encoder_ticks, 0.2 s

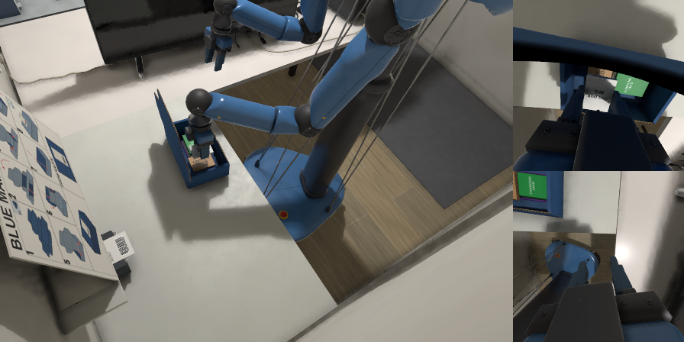R joints 4 -12 127 7 -105 -32, 384 -208 967, 18 11 -98, 51 -86 0, 42. L joints -15 9 93 0 -102 27, 477 111 902, 0 1 -100, 21 -98 -1, 49. Torso joints 782. Base. Camera 554 779 1877, -21 -48 -85, -97 22 11
2088,1910,3495,2127,857,1688,42,1879,2149,3111,2044,884,2358,49,782,0,0,2048

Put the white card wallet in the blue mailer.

2087,1911,3495,2127,857,1688,42,1880,2146,3068,2044,928,2357,43,782,0,0,2048
